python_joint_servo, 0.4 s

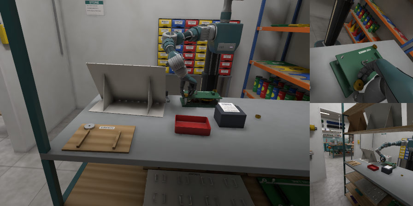R joints 77 57 -93 61 -57 90 64, 509 -354 82, -1 -2 -100, -45 89 -1, 34, tips 15 22 125, 24 71 125, 6 72 125, -10 40 66, -21 40 59. Torso joints 763. Base. Camera 1528 -601 455, -92 5 -39, 5 100 2
arm.servo_j([1.341, 0.990, -1.616, 1.070, -0.993, 1.576, 1.114])
arm.gripper.move(0.034)
arm.move_thumb(0.015, 0.022, 0.125)
arm.move_index(0.024, 0.071, 0.125)
arm.move_middle(0.006, 0.072, 0.125)
arm.move_ring(-0.010, 0.040, 0.066)
arm.move_little(-0.021, 0.040, 0.059)
torso.move(0.763)
base.move(0.000, 0.000, 0.000)

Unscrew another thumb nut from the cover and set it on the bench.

arm.servo_j([1.281, 1.275, -1.594, 1.453, -1.001, 0.955, 1.897])
arm.move_thumb(0.014, 0.022, 0.125)
